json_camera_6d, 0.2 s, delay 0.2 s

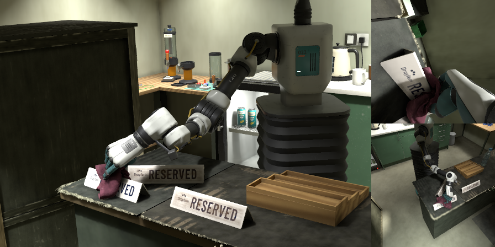R -220 156 1577, -45 64 62, -66 22 -72, 20, tips 8 24 124, 15 73 125, 7 45 63, -10 43 56, -22 42 51. Base. Camera 600, -5 -96 -26
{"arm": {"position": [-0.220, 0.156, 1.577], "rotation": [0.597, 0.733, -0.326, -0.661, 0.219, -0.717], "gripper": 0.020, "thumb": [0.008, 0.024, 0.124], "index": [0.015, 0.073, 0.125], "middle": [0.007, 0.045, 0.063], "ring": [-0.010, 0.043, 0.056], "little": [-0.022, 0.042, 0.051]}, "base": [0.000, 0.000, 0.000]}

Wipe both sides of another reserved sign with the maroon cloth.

{"arm": {"position": [-0.218, 0.147, 1.572], "rotation": [0.602, 0.728, -0.327, -0.660, 0.224, -0.717], "gripper": 0.001, "thumb": [0.016, 0.042, 0.121], "index": [0.017, 0.058, 0.122], "middle": [0.007, 0.044, 0.063], "ring": [-0.011, 0.043, 0.056], "little": [-0.021, 0.042, 0.051]}, "base": [0.000, 0.000, -0.001]}
